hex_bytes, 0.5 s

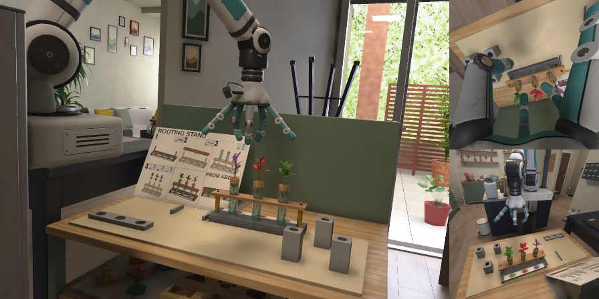R 71 115 1015, 1 100 -1, 9 1 100, 68, tips 0 -42 147, 113 -37 129, 25 34 146, -25 34 147, -113 -36 129. Base. Camera 1282, 1 15 99, 100 -6 0

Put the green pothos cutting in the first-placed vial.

done
